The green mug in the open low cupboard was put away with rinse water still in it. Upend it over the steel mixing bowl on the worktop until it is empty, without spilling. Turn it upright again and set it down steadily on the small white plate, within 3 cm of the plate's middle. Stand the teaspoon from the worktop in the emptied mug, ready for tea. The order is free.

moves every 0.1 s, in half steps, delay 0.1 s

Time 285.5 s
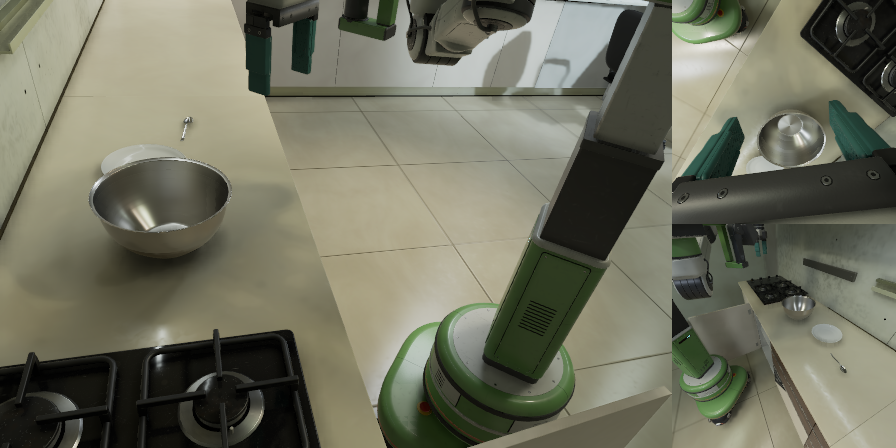C537 R486562414500600500453500411094e560530439

hold
R500502500
R500512500e500512500
R500524500e500526500
R500536500e500536500
R500544500e501542499
R501550501e503546497
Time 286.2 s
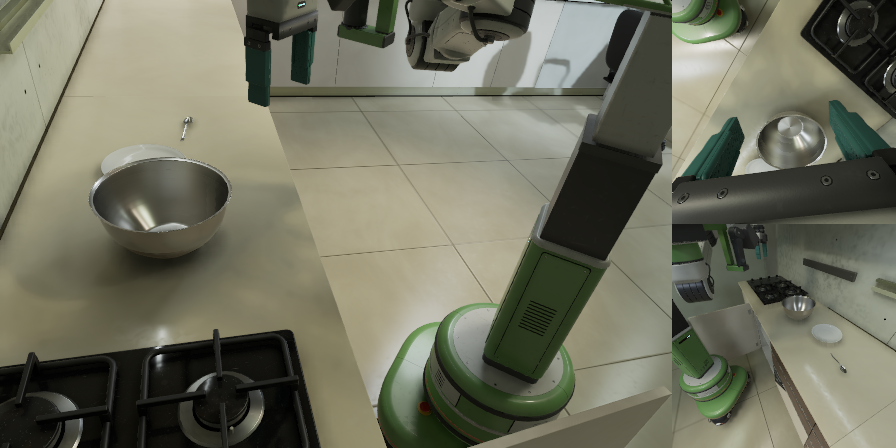C537 R486567414500600500453500411094e560534439

R501546501e501544499
R500540500e500542500
R500540500e500540500
R500538500e500540500
R500540500e500540500
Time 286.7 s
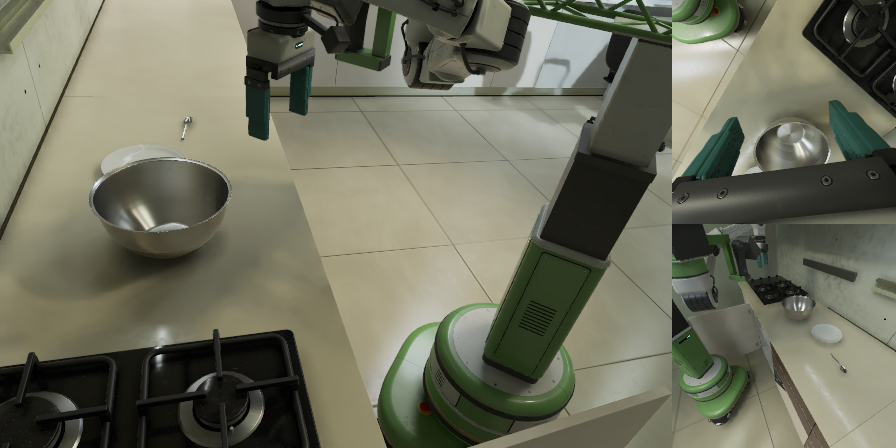C537 R486580414500600500453500411094e561548438

R500538500e500540500
R501536501e500538500
R501538501e500538500
R500538500e500538500
R500536500e499538501
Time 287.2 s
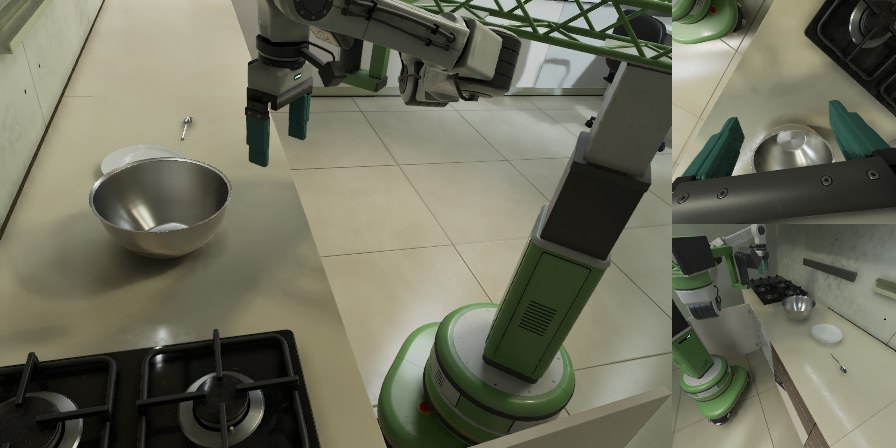C537 R486591414500600500453500411094e561559438

R500540500e500542500
R500540500e500542500
R500538500e500540500
R500538500e500538500
R500538500e500538500
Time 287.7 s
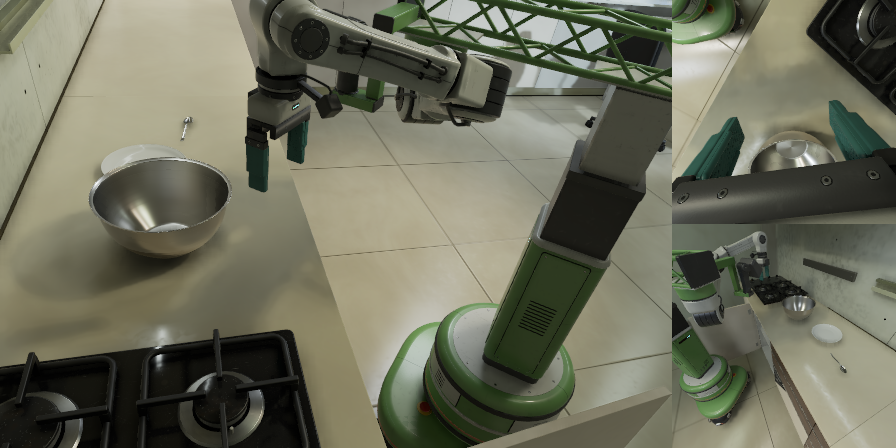C537 R486601414500600500453500411094e561569438

R501532501e500534503
R501520501e499528504
R501508499
hold
R500500500
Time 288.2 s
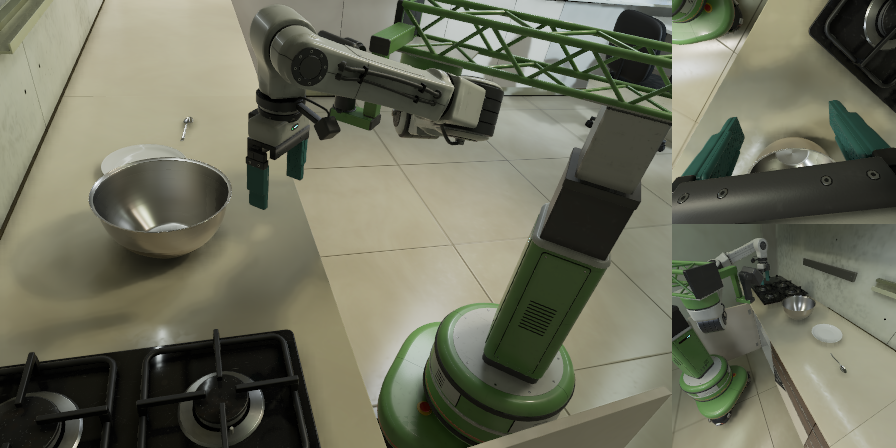C537 R486607414500600500454500411094e560575439

hold
hold
R507510501499496499500
R514522503496490496500
R530540504491480492500
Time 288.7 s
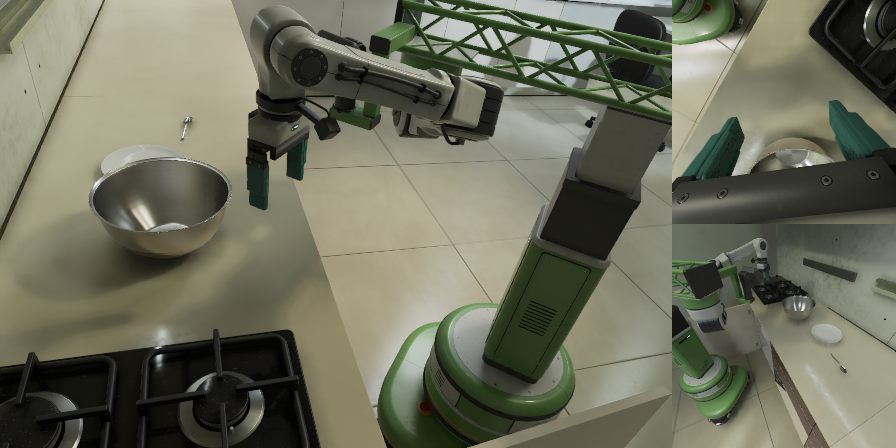C537 R487608414501600499455500411094e562575438

R544558507489470489500
R557574511484464487500e554504502
R564584512481460487500e557502505
R568588513479460490500e555506507
R568590513477464492500e551510505
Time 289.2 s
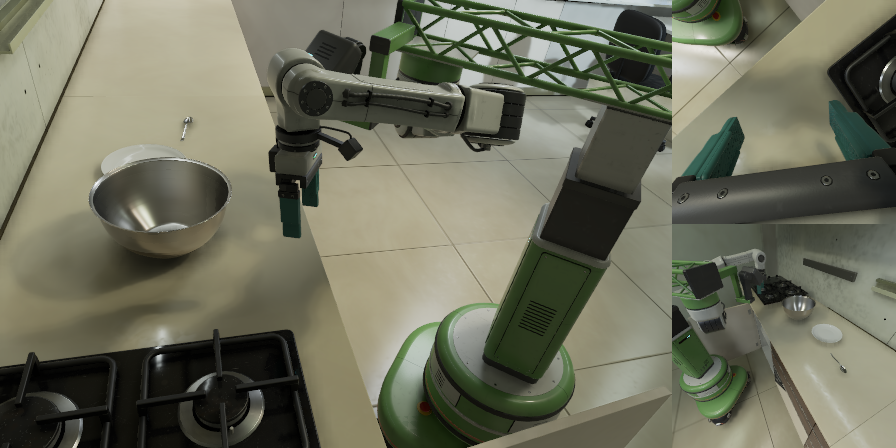C537 R500626417513598488483490402094e575577439

R567588518477468495500e547508507
R567586518477470495500e545526500
R565588519477474497500e545544494
R562588519477478500500e544544495
R560588519477482503500
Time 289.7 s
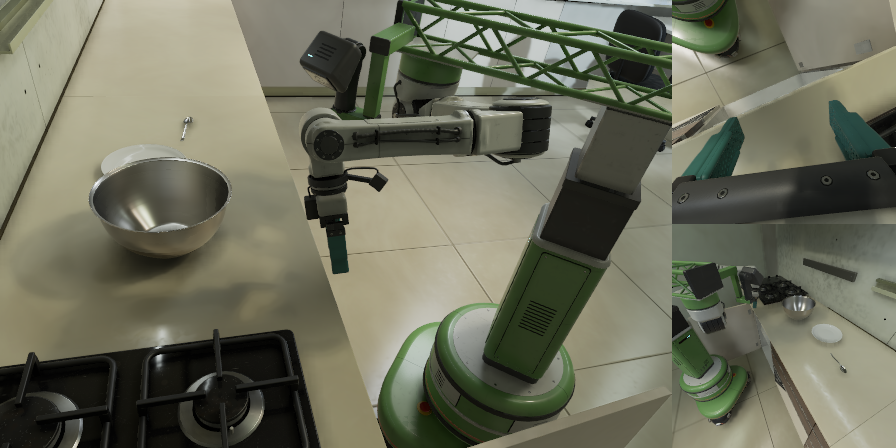C537 R518650421522593471509469405094e588584439

R557590519477488506500
R553592521477492509500
R544594521480496512500e540542502
R533600521483502517500e535540504
R523602522485506524500e538556507
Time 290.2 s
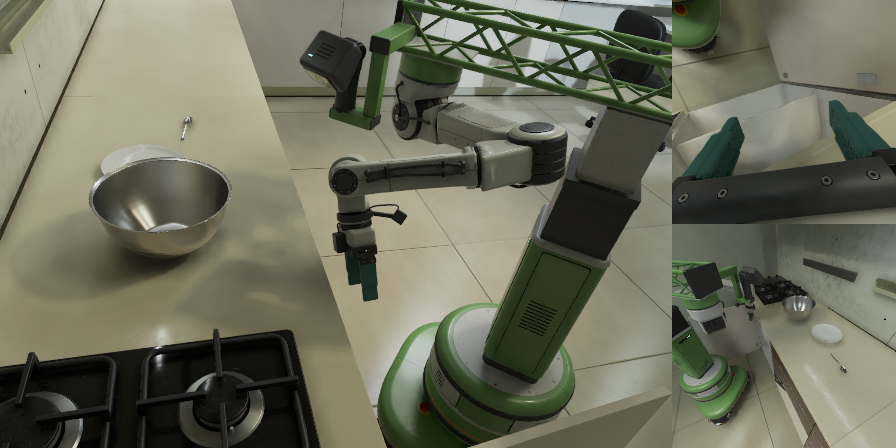C537 R531675426518587455520452415094e598595440

R504604524488510530500e545580508
R488604524490514533500e547598512
R468602524492516537500
R452598523495518540500
R438594520498522540500
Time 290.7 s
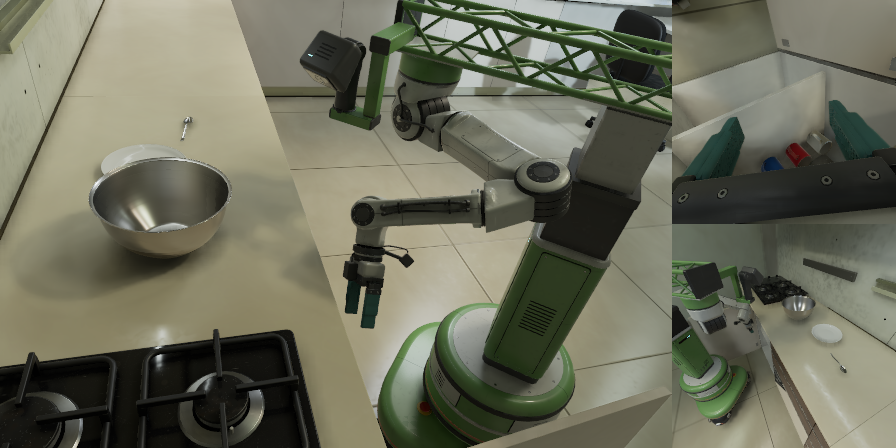C537 R529703433487583446526451417094e609621443

R431590516500526540500
R425588513505530538500
R422584513506532537500
R421584515509534537500
R424582518513536535500
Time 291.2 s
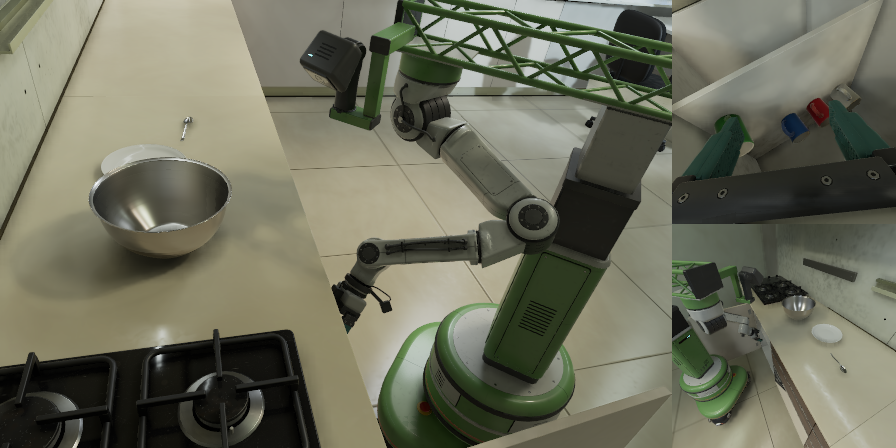C537 R509726438447573458520462410094e611643450

R428578516517538534500
R431572516521538529500
R435568518526536528500
R438562518530534524500
R445554513530532518500
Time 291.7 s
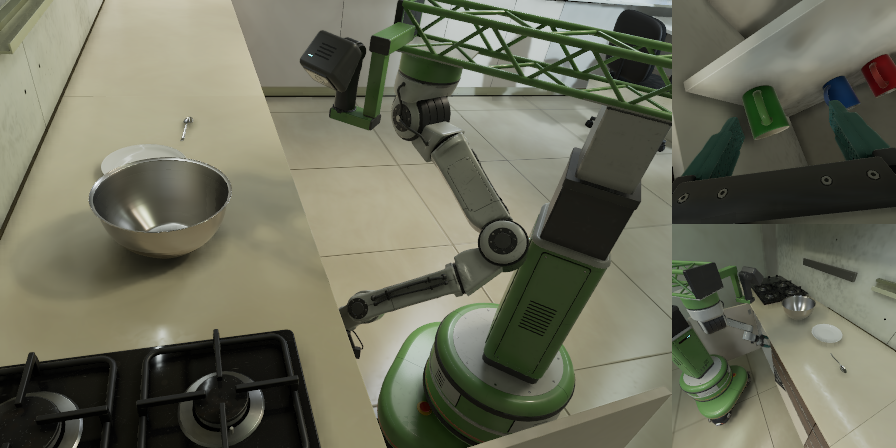C537 R491746443419559493496483401094e595653445

R453544510526528514500
R469528509517520508500
R482516507511512503500
R493506501506506500500
R497502500
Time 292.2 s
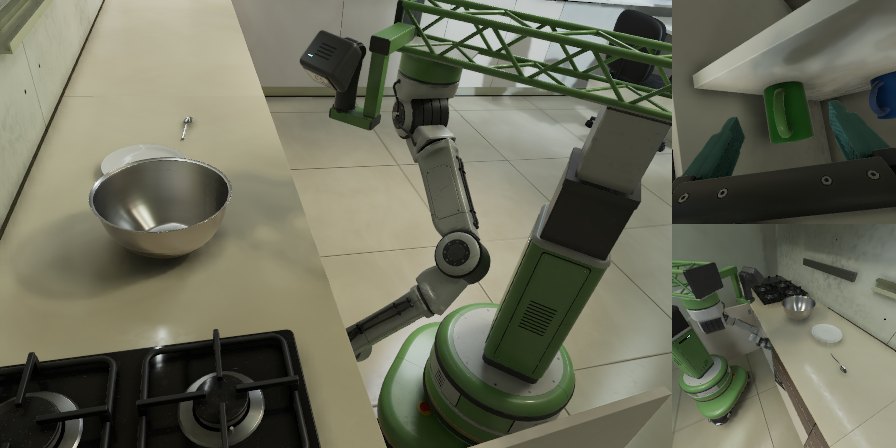C537 R482755446416550519478500402094e579657441

hold
hold
R489502500500500500494
R479506502
R463510506
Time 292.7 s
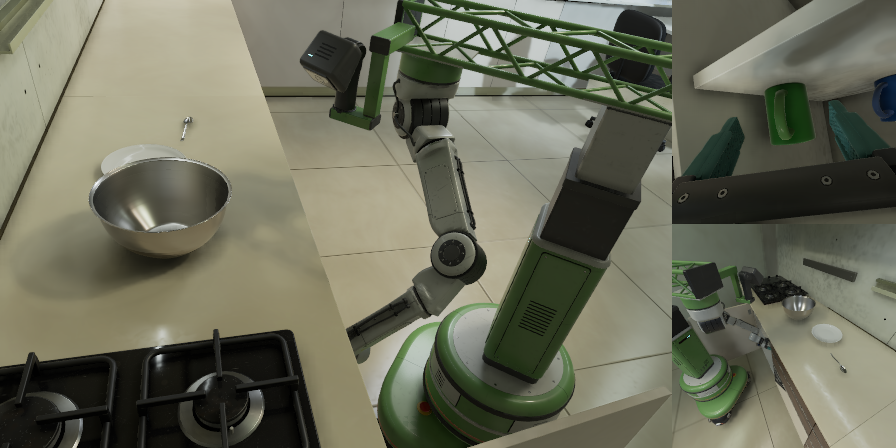C537 R480756446416550520477500403094e576657441

R453512508500500503500
R449514512
R451512510500500500500
R452510509
R455508509500502500500
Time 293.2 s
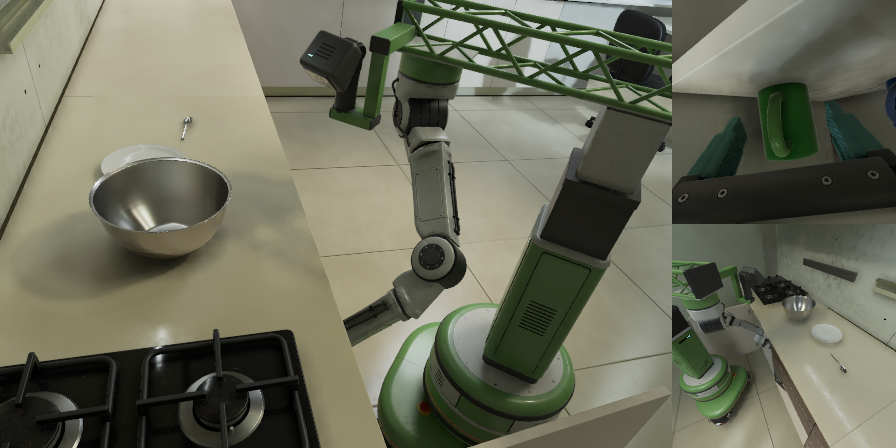C537 R468759448416550520477500403088e566662443

R460506509
R466504509
R470504507
R470504507
R473504507
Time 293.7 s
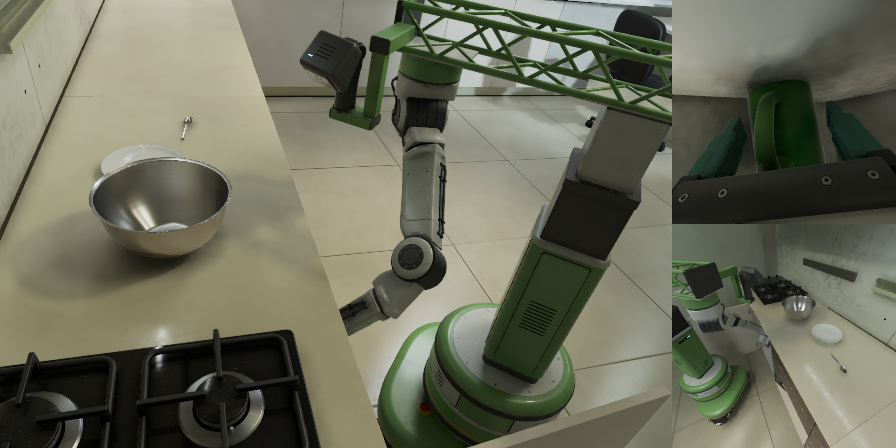C537 R458761450416550521476500403088e557664444

R477502506
hold
R496500501
hold
hold
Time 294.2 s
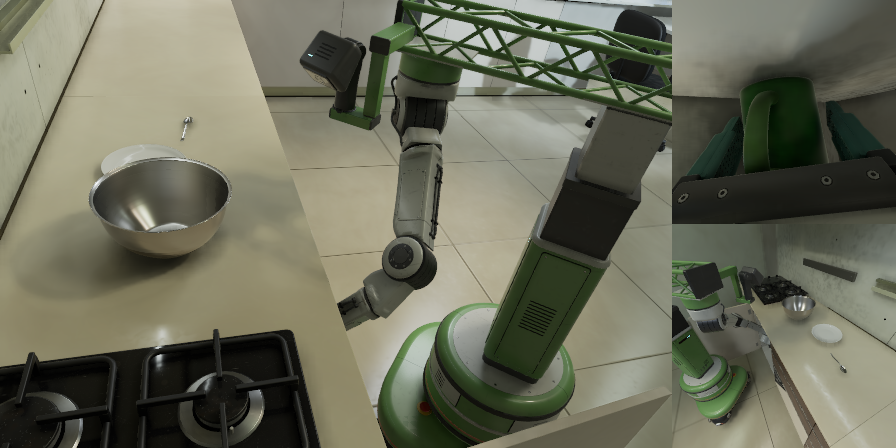C537 R454761451416550521476500403088e555665445

R501498499500500500460
R501498499500500500460
R500500500500500500460
hold
hold
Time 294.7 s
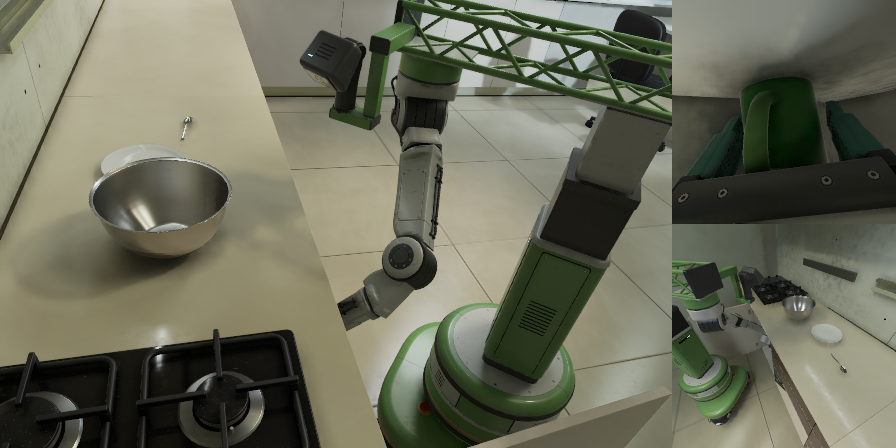C537 R454761451416550521476500403084e555665445

R501498499500500500460
R501498499500500500490
R500498500500500500490
R500498500500500500490
hold
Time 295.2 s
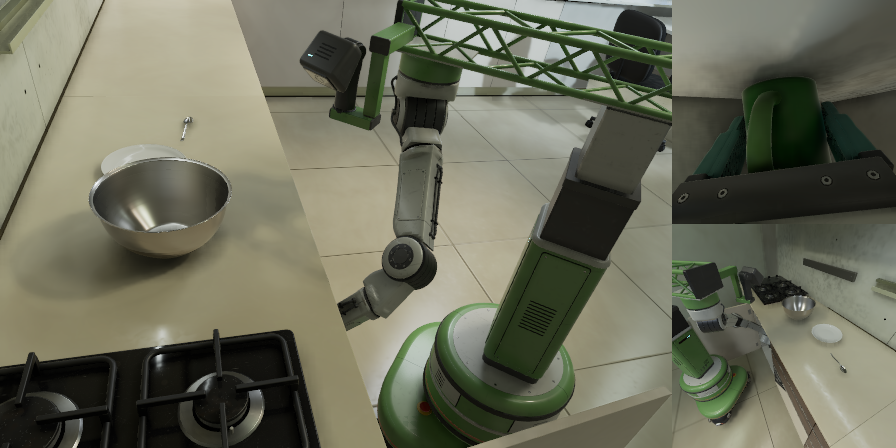C537 R454761451416550521476500403079e555665445

hold
hold
hold
hold
hold
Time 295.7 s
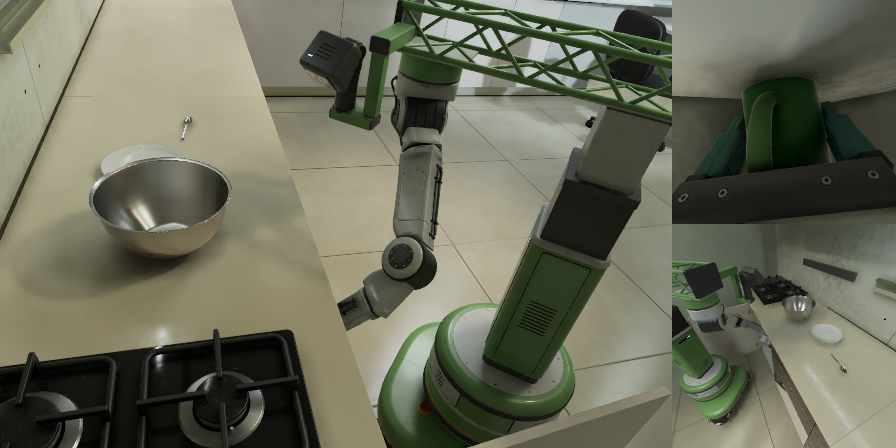C537 R454761451416550521476500403079e555665445

R500496500
hold
hold
R500498500499500501500
hold
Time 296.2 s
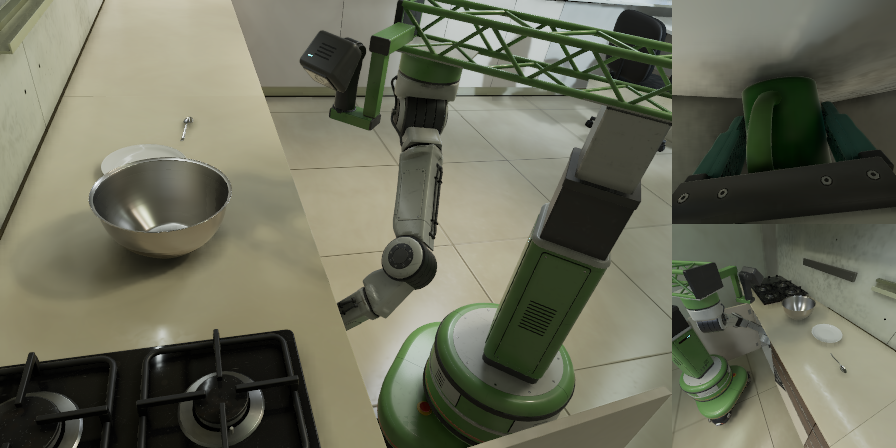C537 R454761451416550521476500403079e555665444

hold
R501494499500494500500
R504492496500488500500
R511484489501478501500
R521478481501470501500
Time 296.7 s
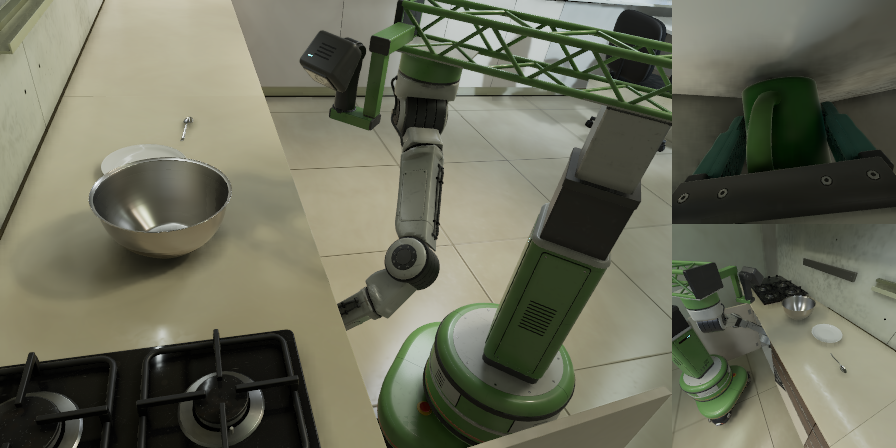C537 R455760451415550515482500402079e560666445

R538464473501466501500
R553456466500466503500
R565452463499474501500
R570452468500486500500
R573450474500498500500
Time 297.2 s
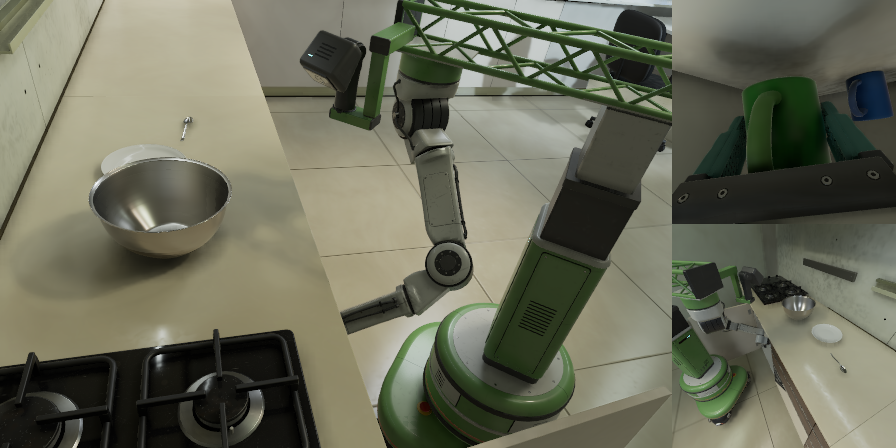C537 R467750443414550492509500400079e584666448

R575450481501508501500
R575448492500516500500
R574446502500520500500
R571442516500526500500
R570442526500530500500
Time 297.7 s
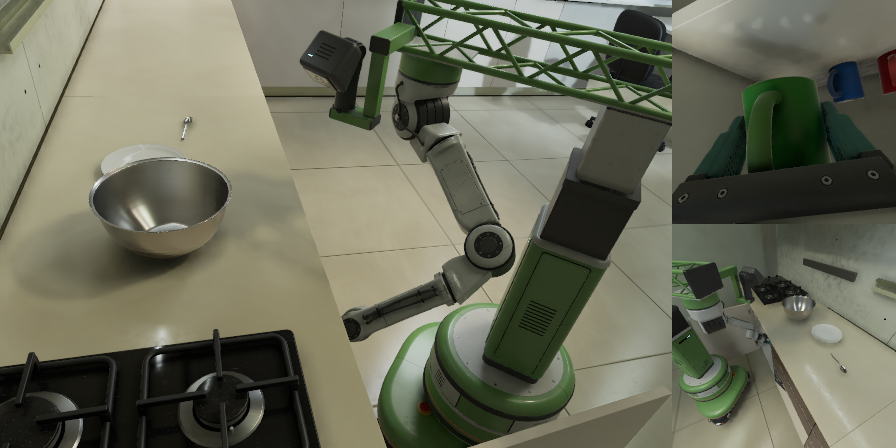C537 R485738440413550499501500400079e595650444

R565442536500532500500
R563442545501534501500e520422491
R560444553501534501500e518426496
R557444559500532500500
R554444562500528500500
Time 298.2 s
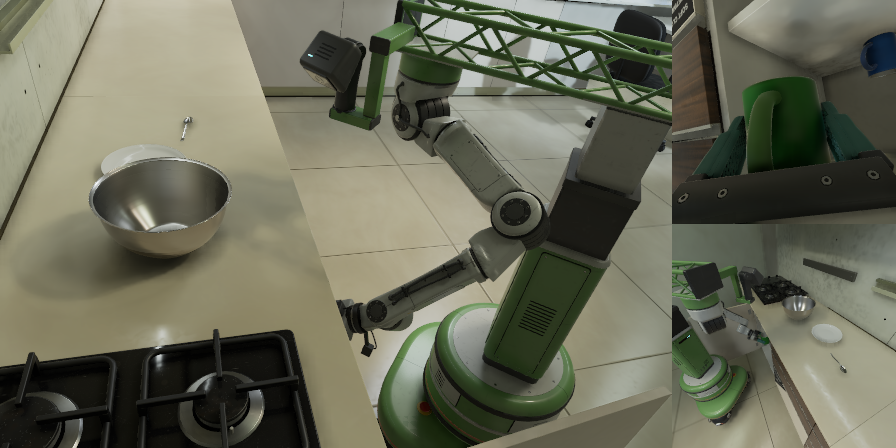C537 R504722451417550525471500404079e603623440

R553446563500524500500
R553446560500522500500
R557446556500518500500
R557450548501512501500
R556454538
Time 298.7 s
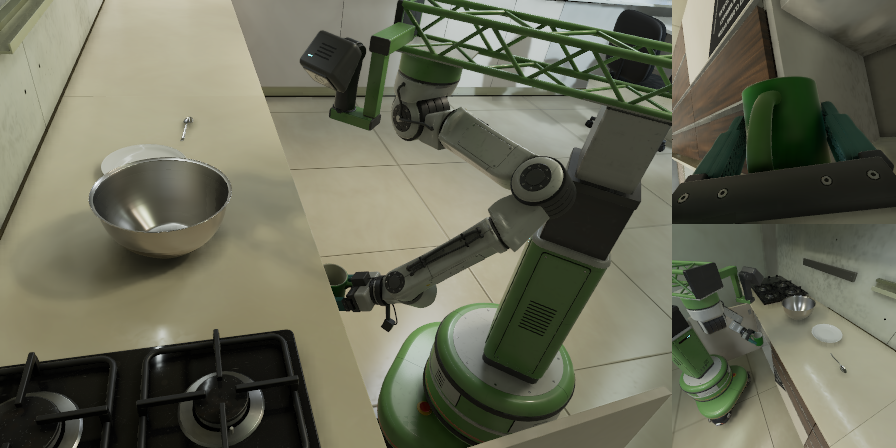C537 R519708467423551539454499411079e609606444

R541466524
R527478512
R513490504
hold
hold
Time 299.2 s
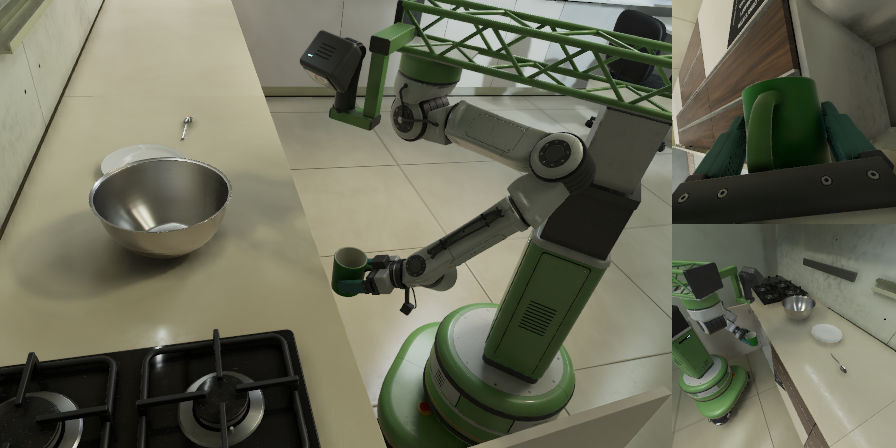C537 R527702471423550541453500412079e614601448

hold
hold
hold
R500494500
R500486500e501488501
